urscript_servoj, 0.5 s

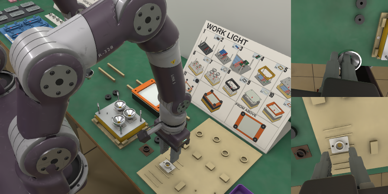R joints 8 16 43 105 1 16 -8, 366 -229 872, 0 0 -100, -1 -100 0, 32. L joints 3 5 37 112 0 25 -11, 356 204 944, 1 0 -100, -13 -99 0, 8. Torso joints 721. Base. Camera -6 -555 1543, 48 56 -67, 76 -65 0
servoj([0.1349, 0.2865, 0.7517, 1.8277, 0.0164, 0.2713, -0.1437]) # right
rq_move(168) # right
servoj([0.0523, 0.0855, 0.6472, 1.9608, 0.0033, 0.4410, -0.1890]) # left
rq_move(234) # left
set_torso([0.721])
set_base([0.000, 0.000, 0.0000])

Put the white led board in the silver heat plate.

servoj([0.1354, 0.4812, 0.7396, 1.6812, 0.0154, 0.3584, -0.1365]) # right
servoj([0.0528, 0.0832, 0.6478, 1.9633, 0.0038, 0.4397, -0.1899]) # left
rq_move(237) # left
